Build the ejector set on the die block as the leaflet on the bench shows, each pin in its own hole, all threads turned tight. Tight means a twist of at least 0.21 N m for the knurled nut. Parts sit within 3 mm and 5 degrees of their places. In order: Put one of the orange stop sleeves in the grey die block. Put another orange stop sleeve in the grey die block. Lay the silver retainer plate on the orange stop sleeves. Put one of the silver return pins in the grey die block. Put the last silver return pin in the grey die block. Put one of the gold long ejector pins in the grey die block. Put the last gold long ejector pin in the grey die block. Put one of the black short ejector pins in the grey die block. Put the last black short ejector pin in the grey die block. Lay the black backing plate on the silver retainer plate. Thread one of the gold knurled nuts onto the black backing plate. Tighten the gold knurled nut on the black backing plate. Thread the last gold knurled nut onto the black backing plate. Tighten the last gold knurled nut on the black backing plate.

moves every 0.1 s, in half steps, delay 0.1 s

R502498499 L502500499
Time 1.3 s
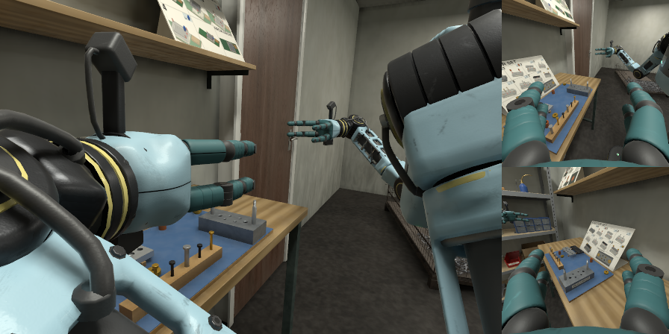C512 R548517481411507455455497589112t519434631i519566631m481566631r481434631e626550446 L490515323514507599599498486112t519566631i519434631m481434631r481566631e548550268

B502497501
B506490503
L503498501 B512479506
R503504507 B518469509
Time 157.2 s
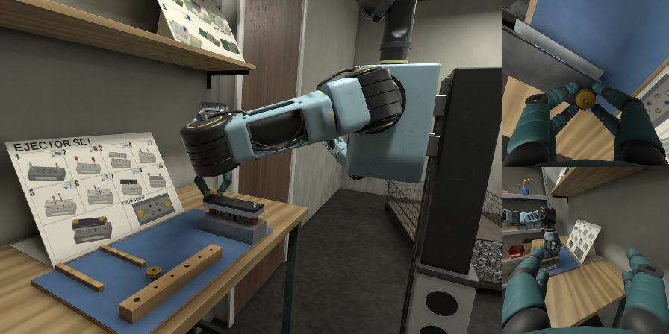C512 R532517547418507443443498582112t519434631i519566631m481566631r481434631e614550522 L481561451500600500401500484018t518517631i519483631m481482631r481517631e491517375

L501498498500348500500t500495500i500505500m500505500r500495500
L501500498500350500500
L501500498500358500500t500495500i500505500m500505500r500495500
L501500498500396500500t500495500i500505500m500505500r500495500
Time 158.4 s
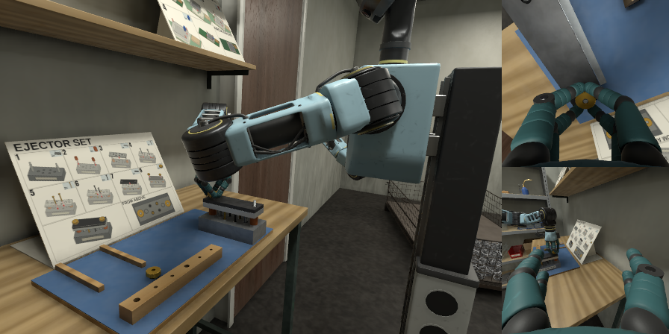C512 R532517547418507443443498582112t519434631i519566631m481566631r481434631e614550522 L481561451500600499409500459000t519505630i519493630m481491630r481510630e491518376

L501498496500642500500
L501498496500642500500
L501498498500642500500
L501498498500642500500
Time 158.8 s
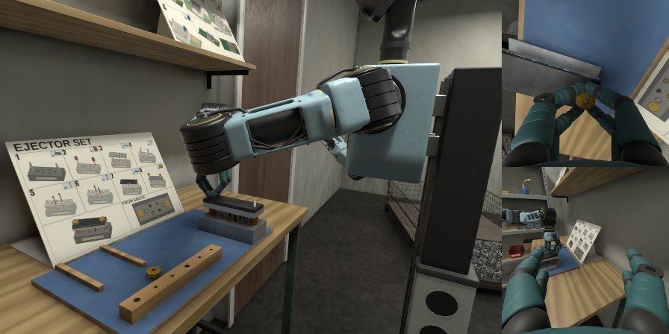C512 R532517547418507443443498582112t519434631i519566631m481566631r481434631e614550522 L481561451500600499404500526000t519506630i519493630m481491630r481510630e491516375

L501498498502642500500
L501498498502642500500
L501496498500642500500
L501498498500642502500
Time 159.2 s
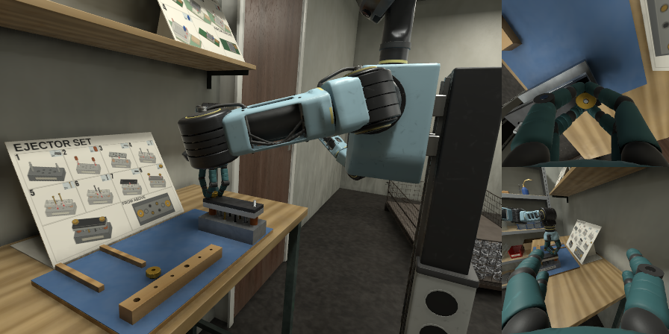C512 R532517547418507443443498582112t519434631i519566631m481566631r481434631e614550522 L481561450500600500450500587000t519506630i519493630m481491630r481510630e490513375

L501498498500642502500
L503498497500642500500
L503498497500642500500
L503496497500642500500
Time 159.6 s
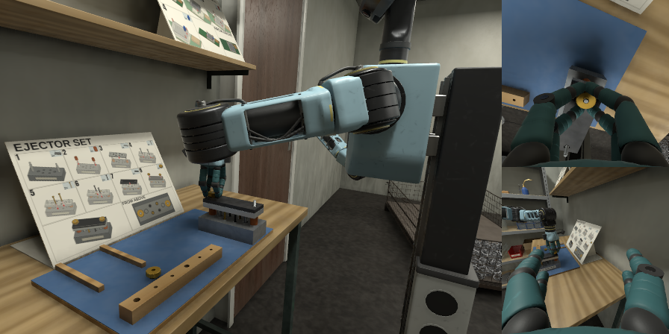C512 R532517547418507443443498582112t519434631i519566631m481566631r481434631e614550522 L481562451500600500526500597000t520506630i519493630m481491630r481510630e489511374

L503496497500642500500
L503498497500642500500
L503498497500642500500
L503498497500642500500
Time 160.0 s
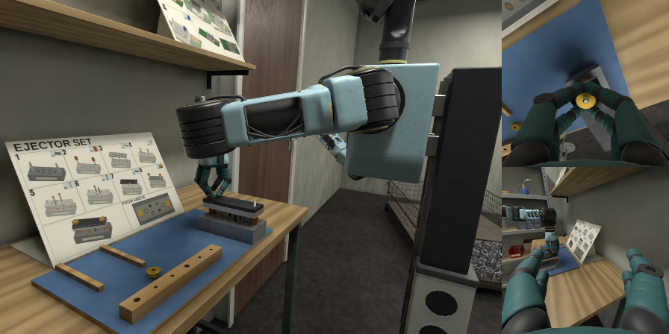C512 R532517547418507443443498582112t519434631i519566631m481566631r481434631e614550522 L481562451500600500587500550000t520505630i519493630m481491630r481509630e489509374

L503496497500634500500
L503496495500598500500
L503498495500556500500
hold
